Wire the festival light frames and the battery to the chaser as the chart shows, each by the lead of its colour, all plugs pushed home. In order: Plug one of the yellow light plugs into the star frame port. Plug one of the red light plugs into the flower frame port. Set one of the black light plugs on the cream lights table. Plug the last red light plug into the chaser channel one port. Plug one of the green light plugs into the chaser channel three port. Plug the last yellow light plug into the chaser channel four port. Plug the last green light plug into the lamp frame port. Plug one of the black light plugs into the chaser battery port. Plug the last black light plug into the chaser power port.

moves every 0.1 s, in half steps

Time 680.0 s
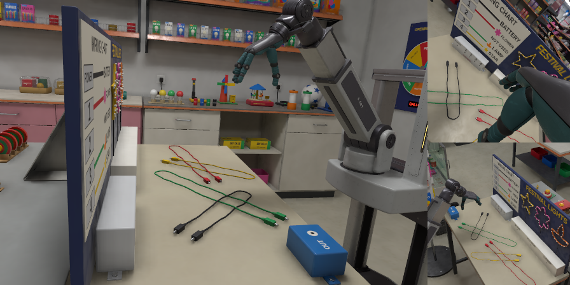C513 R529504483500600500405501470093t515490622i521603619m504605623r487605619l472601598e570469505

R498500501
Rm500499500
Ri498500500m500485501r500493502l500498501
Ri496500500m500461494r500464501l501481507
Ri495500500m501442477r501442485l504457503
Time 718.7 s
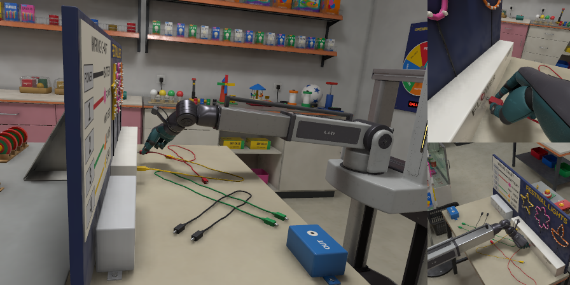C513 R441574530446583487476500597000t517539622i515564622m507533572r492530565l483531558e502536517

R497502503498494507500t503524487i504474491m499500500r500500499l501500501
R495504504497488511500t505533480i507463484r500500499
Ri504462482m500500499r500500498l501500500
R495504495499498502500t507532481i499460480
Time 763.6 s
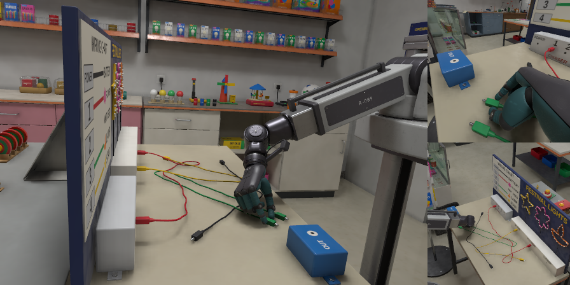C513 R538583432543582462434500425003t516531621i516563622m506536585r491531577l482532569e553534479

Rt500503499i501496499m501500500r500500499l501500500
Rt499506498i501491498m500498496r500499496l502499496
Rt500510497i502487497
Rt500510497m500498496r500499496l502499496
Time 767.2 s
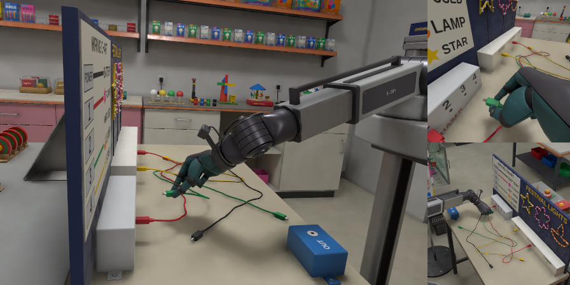C513 R480570428443580482472501596000t517535621i516559622m507533570r492529565l483531557e540523427

R447530490502522506500t501512495i502489497r500500498
R457526494t501508497i501494498
R468518497t500506498i501495499m500500501r500500499
R483508499500500500500m500500502l500500502
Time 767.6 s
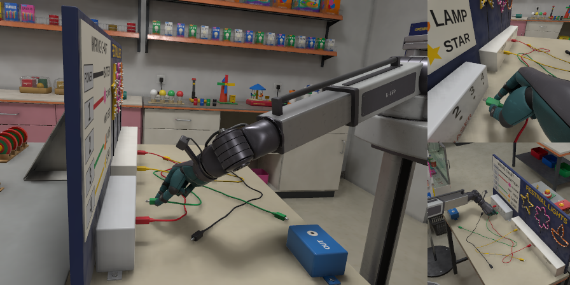C513 R472574427441580487478500598000t517535621i516560622m507533570r492529564l483531557e530529421

Rm500500503r499500500l500500503
R500500500t500505498
hold
R496500501
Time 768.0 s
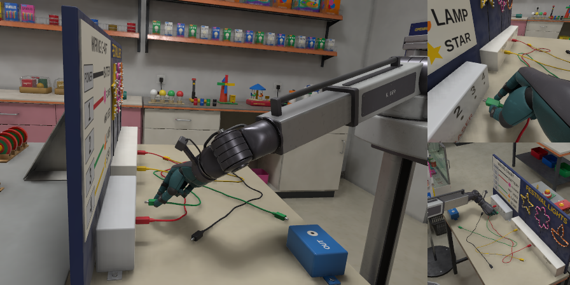C513 R471575427441580487478500598000t516535621i516560622m507533573r492529566l482530558e529530421

R485500500501500498500
R475498499501498496500
R476498496
R485500498
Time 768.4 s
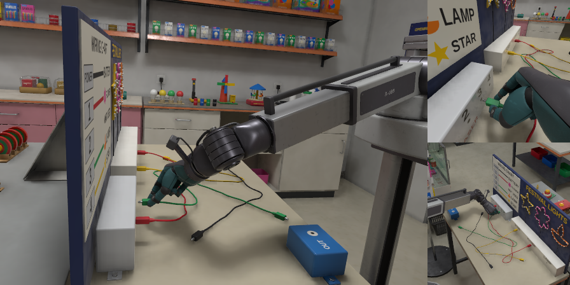C513 R467574426443581486477500597000t516534621i516559622m507533573r492529566l482530558e525529420

R489500499500502500500
R491500498
R493500498500502500500
R494502500500502500500
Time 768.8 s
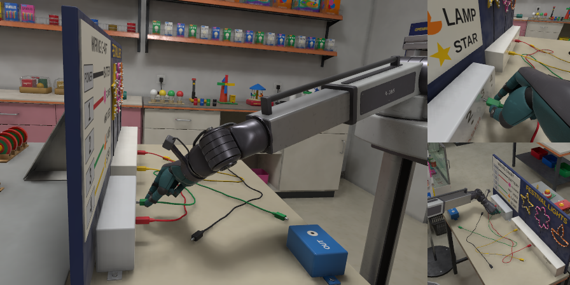C513 R466574426443581487479500598000t516535621i516560622m507533573r492529566l482530558e523529419

R494502500500502500500t501508497i501493498
Rt502510497i501492498m500500499r500500498l501501500
Rt502511496i501489497m500500498
Rt503512496i502488497l501500499
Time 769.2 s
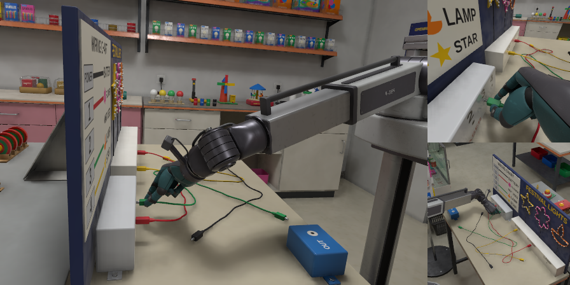C513 R466574426443581488479500598000t516536621i516560622m507533572r492529565l482531558e523529418

Rt503516494i503482494l501500500
Rt505527486i506470487m500500501l501500501
R494500500t506534480i508463481m500499500
R494500500499502498500t506535479m500500499l501500501
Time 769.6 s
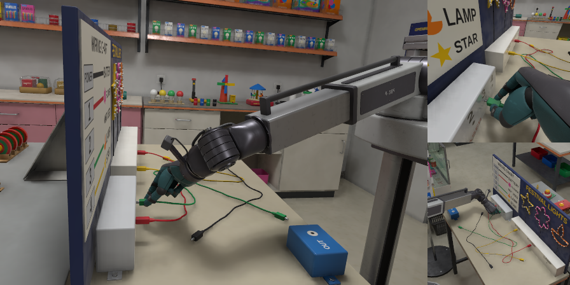C513 R466574426443581488479500598000t516537620i516559622m507533572r492529565l483531557e523529418

R493502498499504498500r500500498l501500500
R491502496500508500500i508463480
R488502495500510500500m500500499
R486502494500510500500
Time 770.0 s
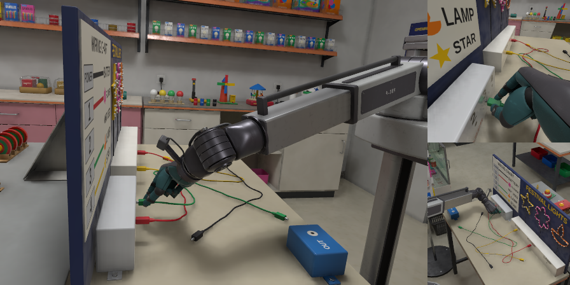C513 R465574425443581491485500599000t515538620i516560622m507533570r492529564l483531557e520529416

R484504494500510500500t508534480i508463481
R482504495
R481504493498504501500
Ri508461480
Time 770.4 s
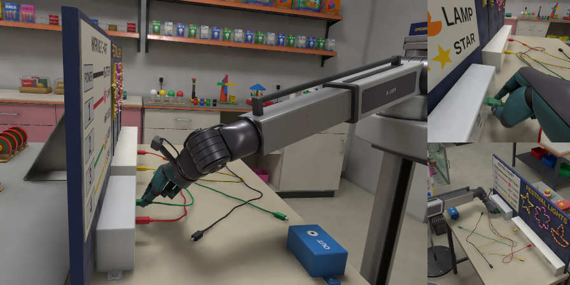C513 R464574425442581494490500600000t514539620i516561622m507533570r492529564l483531557e518529414

R489502497500498500500t509532481i508462481
R492502500500494500500
R497502503500490500500
R499502504500488500500i508460479
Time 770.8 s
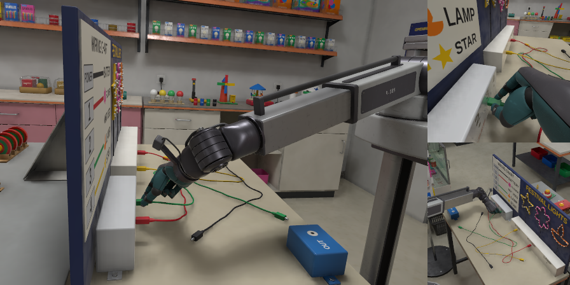C513 R464574425443581492486500599000t515539620i516561622m507533570r492529564l483531557e518529415

R501502504500490500500
R501500504500494500500
Rt507530483i507464483l501500500
Rt505523489i505472489m500499499r500500498l501500499
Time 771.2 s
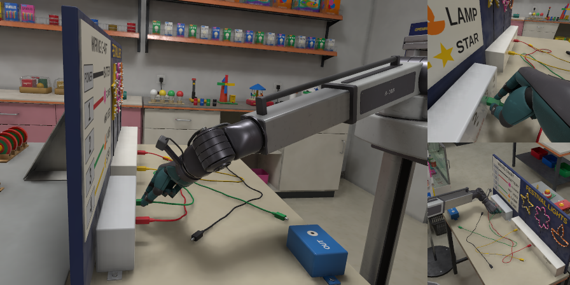C513 R464574425443581490482500598000t517538620i516560622m507533570r492529564l483531557e520529417

Rt504515494i503481494
Rt503511496i502486496
R496500501t501505498i501495499m500501500r499500500l500500501
Rt500501499i500501500m500501501r500500501
R496502499t500501499i500501500
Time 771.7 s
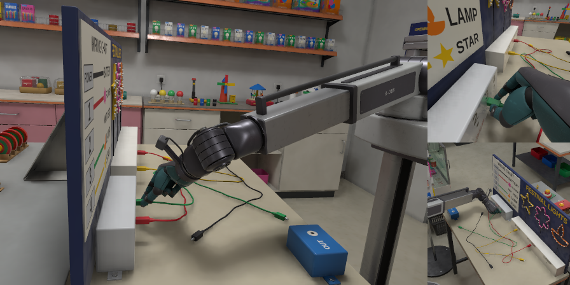C513 R464574425443581490482500598000t516536621i516561622m507533570r492529564l482530556e520529417

R496502501t501500500
Ri499500500
Rt501497500i500502501
Rt500493500i499506501m500500504r500500503l500500504
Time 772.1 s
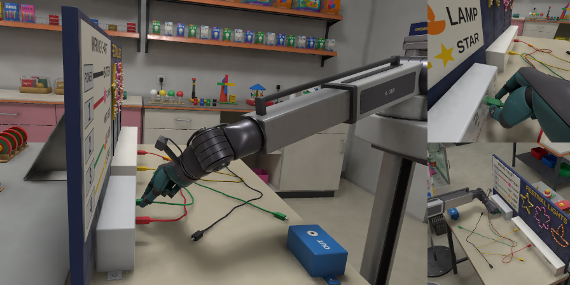C513 R464575425443581490482500598000t517534621i516564622m507533570r492529564l482530557e520529417

Rt499488501i499508501m500501506r499500503l500500505
Rt498492501i499506500m499502511r499501509l500501510
Rt499496501i500503500m500501505l500501506
R502494501m500501507r500501504
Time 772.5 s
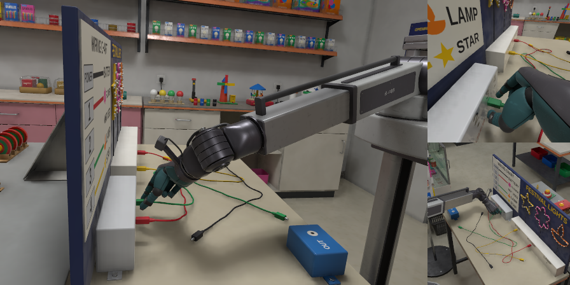C513 R464575425443581490482500598012t515525622i515570623m507534580r492530573l482531565e520529417

R513478502m500501506r500501503l500501502
R528460511r500501503l500501502
R546450524500502500500m499501503l500501502
R550454546500506500500m499501502r500501503l500501504
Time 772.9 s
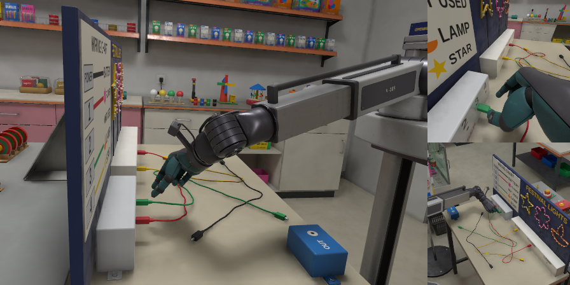C513 R471566428443581490483500599013t515525622i515570623m506535585r492531576l482532567e526523419

R530474583500516500500
R503492613500522500500m500501501l500500503
R490504626500526500500
R490506627499526498500
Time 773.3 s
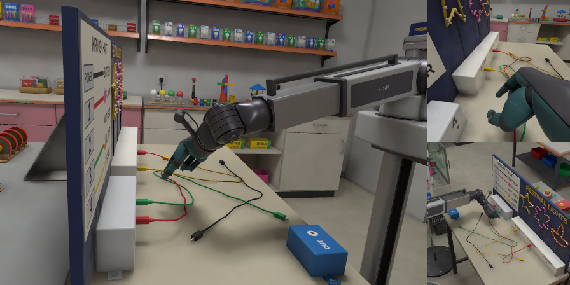C513 R473564452442581499499500600013t515525622i515570623m506536587r492531578l482532570e527520434

R492506625501526498500
R490506626502528499500
R490506626502528499500
R490506626502526499500
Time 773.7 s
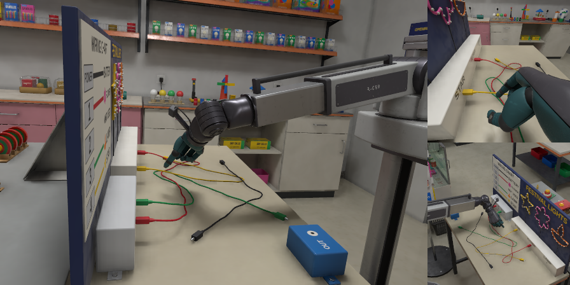C513 R471566478443582510518500598014t515525622i515570623m506536587r492531578l482532570e521521452

R492508625502526499500
R492508625501526502500
R491510623501528502500
R491512623502526499500
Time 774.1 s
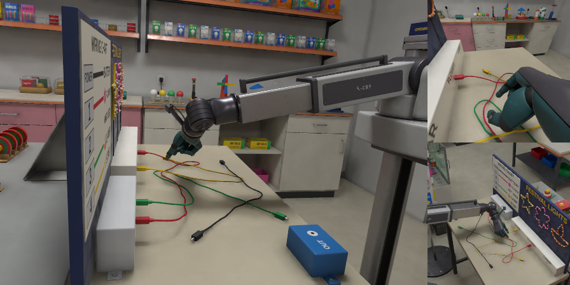C513 R470567502445581519534500594014t515525622i515570623m506536587r492531578l482532570e514522470

R490514626502526499500
R491516621502526499500
R490518613500526500500
R492520598500522500500
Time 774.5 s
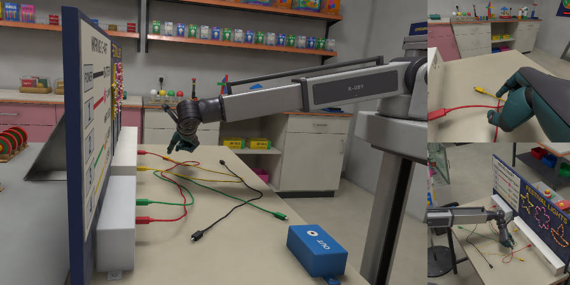C513 R468571530451582530552500585014t515525622i515570623m506536587r492531578l482532570e505525489

R494522581500518500500
R495522564499514498500
R497518547499510498500
R498512530500506500500
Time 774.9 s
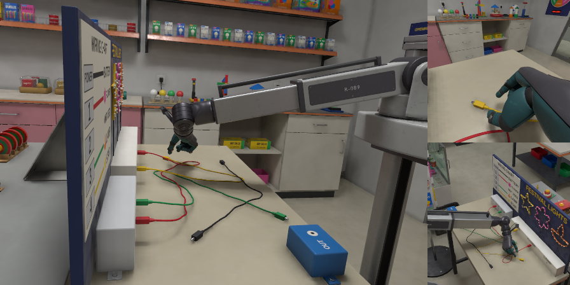C513 R468575543454582534560500580014t515525622i515570623m506536587r492531578l482532570e500529501

R498506515
hold
hold
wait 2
R499500498
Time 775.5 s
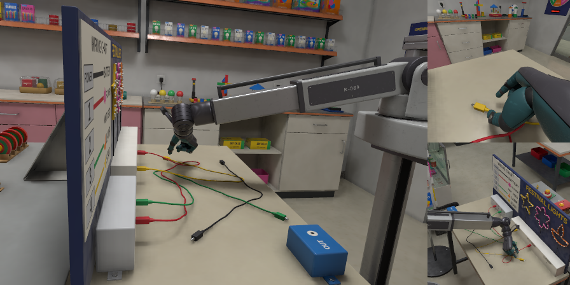C513 R467575544454582535560500580014t515525622i515570623m506536587r492531578l482532570e500530503

R499498496
hold
R500500500
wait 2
R488510508500502500500t500503500i500499500
